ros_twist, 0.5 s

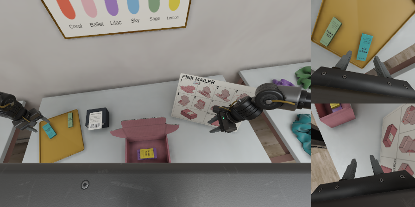R 374 -288 172, 0 35 -94, 100 0 0, 40. L 414 668 83, 0 0 -100, -73 68 0, 66. Base. Head 0 59. Camera 118 0 829, 52 0 -86, 0 -100 0

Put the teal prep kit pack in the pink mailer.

right_twist: {linear: {x: 0.000, y: 0.000, z: 0.000}, angular: {x: 0.00, y: 0.00, z: 0.00}}
right_gripper: {position: 0.040}
left_twist: {linear: {x: -0.006, y: 0.000, z: -0.084}, angular: {x: 0.00, y: 0.00, z: -0.04}}
left_gripper: {position: 0.058}
cmd_vel: {linear: {x: 0.000, y: 0.000}, angular: {z: 0.000}}
head: {pan: 0.00, tilt: 0.00}
